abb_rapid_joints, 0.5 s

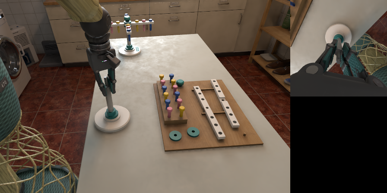R joints 144 14 41 126 -50 -45 139, 538 -2 158, 0 0 -100, -93 -36 0, 19. Torso joints 589. Base. Camera 624 -602 573, 6 78 -62, 99 -10 -2
MoveAbsJ [144.2,14.3,41.2,125.9,-49.7,-44.7,139.0], vmax, fine, tool0;
g_MoveTo 18.5;
Set_torso [588.7];
Set_base [0.0,0.0,0.0];

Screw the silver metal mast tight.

MoveAbsJ [144.2,14.2,41.2,125.8,-49.5,-44.7,139.3], vmax, fine, tool0;
g_MoveTo 32.1;
